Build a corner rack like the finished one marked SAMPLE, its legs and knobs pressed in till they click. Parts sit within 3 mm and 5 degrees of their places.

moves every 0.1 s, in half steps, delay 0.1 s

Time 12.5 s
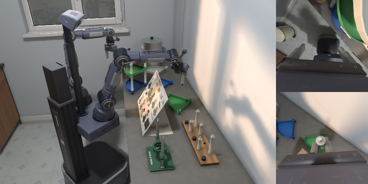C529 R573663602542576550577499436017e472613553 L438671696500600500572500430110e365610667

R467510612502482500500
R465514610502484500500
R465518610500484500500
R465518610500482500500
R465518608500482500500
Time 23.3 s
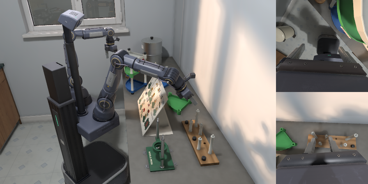C529 R575671518561578513521500402042e471614548 L438671696500600500572500430110e365610667

R513552396500536494500
R515556400500534494500
R517562408500532494500
R517564418498528492500
R515554436498522494500
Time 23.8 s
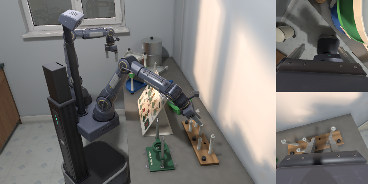C529 R579686491565576494490500401042e483621544 L438671696500600500572500430110e365610667

R512536460498514496500
R504518480498508496500
hold
hold
hold
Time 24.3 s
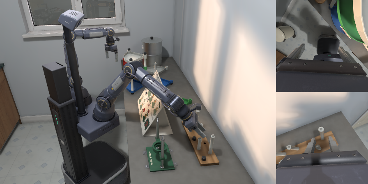C529 R582695481567573485478500402042e489626541 L438671696500600500572500430110e365610667

hold
hold
R498496502
hold
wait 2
R510512498
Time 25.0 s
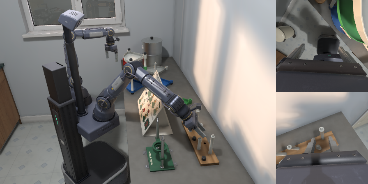C529 R582695481567573485478500402042e489626541 L438671696500600500572500430110e365610667

R526530494
R538544492
R542546489
R538540492
R532534494500500500500
